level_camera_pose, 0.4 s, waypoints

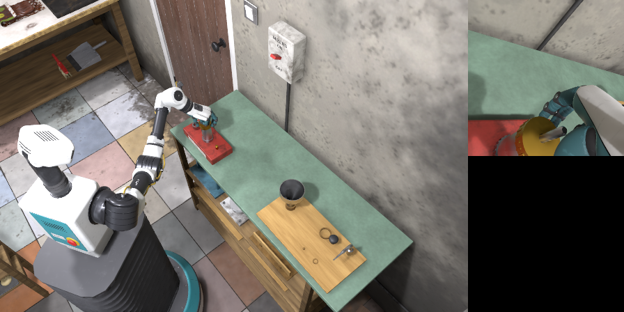R -224 1337 1160, 0 100 -1, 100 0 5, 50, tips 13 14 125, 24 80 125, 5 78 125, -10 40 57, -21 40 52. Base. Camera 1496, -6 81 59, 100 7 0
R444834540500600499600500505050t500500500i500500500m500500500r500500500l500500500 B500500500

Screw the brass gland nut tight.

R444834540500600499600500505060t500492500i500507500m500507500
